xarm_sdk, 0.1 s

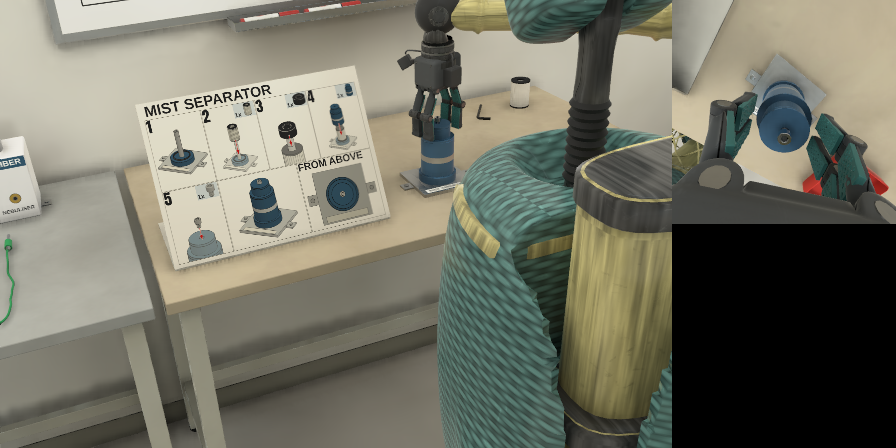R 676 -136 125, 1 0 -100, 36 -93 1, 72. Base. Camera -585 515 700, 83 -27 -49, -35 -94 -6
arm.set_servo_cartesian([676.4, -135.7, 125.5, 179.5, -0.5, 20.9])
arm.set_gripper_position(545)
base.move(0.0, 0.0, 0.0)

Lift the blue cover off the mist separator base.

arm.set_servo_cartesian([676.0, -135.9, 125.3, 179.5, -0.5, 20.9])
arm.set_gripper_position(299)
base.move(0.1, 0.0, 0.0)
